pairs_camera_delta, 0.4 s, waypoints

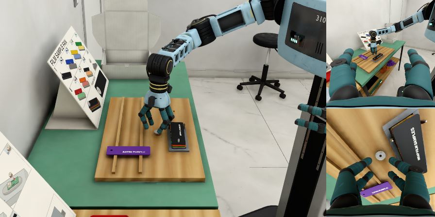R -26 60 1250, -7 91 42, 88 25 -40, 35, tips 18 -26 131, 19 25 131, -19 25 131, -19 -25 131. L 366 1 859, -63 -33 70, 77 -22 60, 112, tips 19 66 131, 19 -66 131, -19 -66 131, -19 66 131. Base. Camera 719, 3 -87 -48

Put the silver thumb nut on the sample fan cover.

R: position x=-1 y=+24 z=+12 rotation rx=-0.2 ry=-0.9 rz=-0.4 grip=-1 thumb thumb_x=+0 thumb_y=+0 thumb_z=+0 index index_x=+0 index_y=+0 index_z=+0 middle middle_x=+0 middle_y=+0 middle_z=+0 ring ring_x=+0 ring_y=+0 ring_z=+0 | L: position x=+0 y=+0 z=+0 rotation rx=+0.0 ry=+0.0 rz=+0.0 | base forward=+0 left=+0 turn_left=+0.0
